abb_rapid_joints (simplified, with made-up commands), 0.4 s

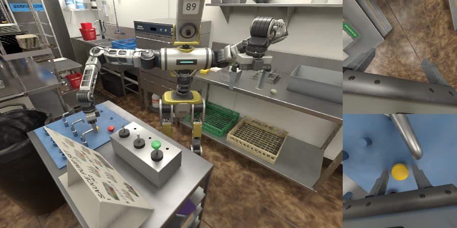R joints 64 101 -94 100 -90 61 64, 267 -544 35, 0 0 -100, -90 -43 0, 56. L joints 134 37 -114 86 123 -97 44, 452 199 372, 0 0 -100, 0 100 0, 110. Torso joints 467. Base. Camera 1055 -130 646, -83 4 -55, 5 100 0
T_ROB_R: MoveAbsJ [64.5,100.8,-93.9,99.8,-90.5,60.6,63.7], v10, fine, tool0;
T_ROB_R: g_MoveTo 56.1;
T_ROB_L: MoveAbsJ [133.6,36.7,-114.1,86.5,123.4,-96.5,44.3], v10, fine, tool0;
T_ROB_L: g_MoveTo 110.0;
Set_torso [467.2];
Set_base [0.0,0.0,0.0];

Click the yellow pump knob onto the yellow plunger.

T_ROB_R: MoveAbsJ [64.4,100.8,-94.1,99.4,-89.8,60.3,63.1], v10, fine, tool0;
T_ROB_R: g_MoveTo 16.1;
